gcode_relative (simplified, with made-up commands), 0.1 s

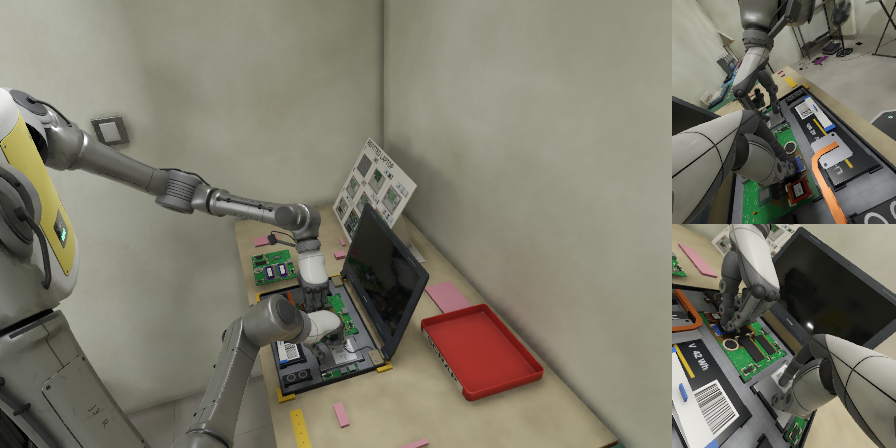R 518 -149 879, 10 2 -100, 98 17 10, 4, tips 16 36 135, 17 66 136, 7 47 80, -11 43 71. L 549 -5 877, -10 -1 -100, 18 98 -3, 0, tips 18 -45 135, 18 -58 136, 7 -48 68, -11 -47 60. Base. Camera 249 -740 1602, 40 76 -52, 86 -50 -6

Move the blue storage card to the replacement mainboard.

T1 G91 G1 X0.0 Y0.0 Z0.0 A0.0 B0.0 C0.0 S13.7
T2 G91 G1 X0.3 Y-0.2 Z0.8
